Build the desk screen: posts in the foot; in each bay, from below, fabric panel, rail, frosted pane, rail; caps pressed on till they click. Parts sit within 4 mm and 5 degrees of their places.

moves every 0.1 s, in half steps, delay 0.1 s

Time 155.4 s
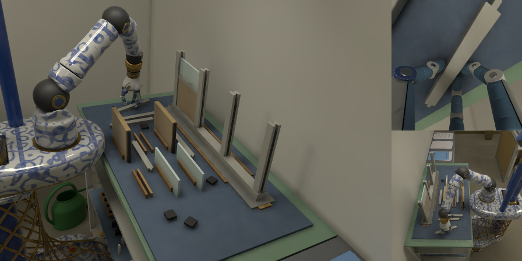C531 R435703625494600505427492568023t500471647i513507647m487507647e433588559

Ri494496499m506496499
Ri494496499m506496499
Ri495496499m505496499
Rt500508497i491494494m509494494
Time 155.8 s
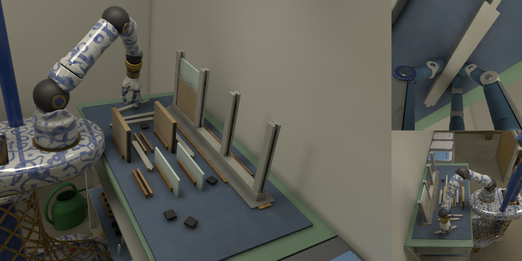C531 R435703625494600505427492568017t500470647i508505648m492505648e433588559

Rt500521492i478486482m522486482
Rt500532484i467480467m533480467
Rt500534482i466480464m534480464
Rm534480465
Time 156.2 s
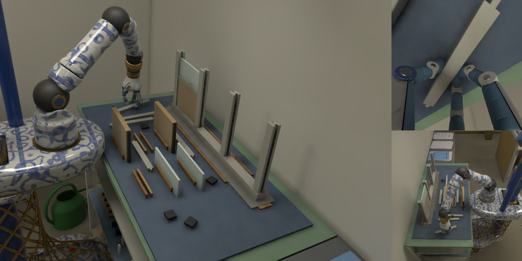C531 R435703625494600505427492568011t500471646i505503646m495503646e433588559

hold
hold
R500488500
R500476500
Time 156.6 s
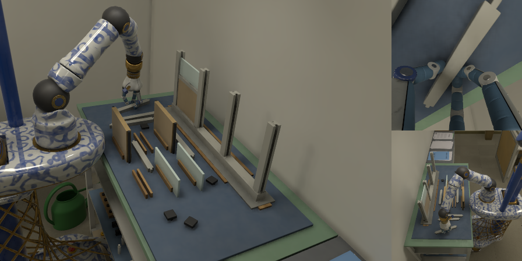C531 R435703625494600505427492568011t500472646i505504646m495504645e433588559

R502456496500504500500
R505438491500510500500
R510422481500522500500
R519410474500532500500
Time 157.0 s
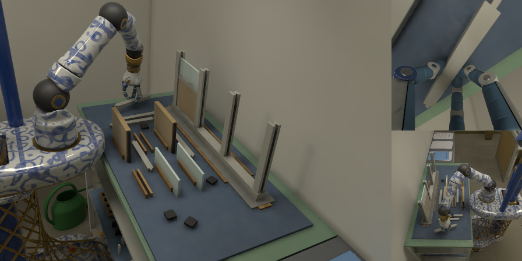C531 R436696624494600506429492570011t500472646i505504646m495504645e431583555

R526406464500544500500
R534408457499554502500
R541408456499562502500
R549412456499564502500
